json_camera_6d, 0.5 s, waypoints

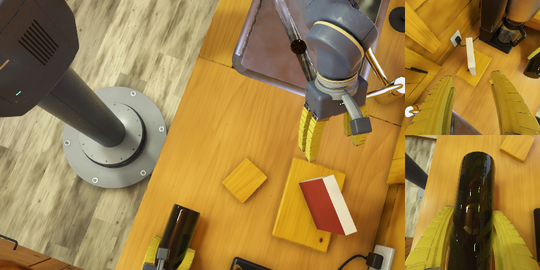R -77 296 938, 18 -33 93, 94 33 -7, 71. L 254 19 720, 18 71 68, -95 31 -7, 76. Camera 1002, 2 -18 -98
{"right": {"position": [-0.077, 0.296, 0.938], "rotation": [0.284, -0.885, -0.368, 0.941, 0.330, -0.069], "gripper": 0.071}, "left": {"position": [0.254, 0.019, 0.720], "rotation": [0.263, 0.634, -0.727, -0.947, 0.313, -0.070], "gripper": 0.076}}

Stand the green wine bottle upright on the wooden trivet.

{"right": {"position": [-0.051, 0.235, 0.924], "rotation": [0.255, -0.911, -0.323, 0.950, 0.299, -0.093], "gripper": 0.061}, "left": {"position": [0.254, 0.018, 0.719], "rotation": [0.263, 0.634, -0.727, -0.947, 0.313, -0.070], "gripper": 0.075}}
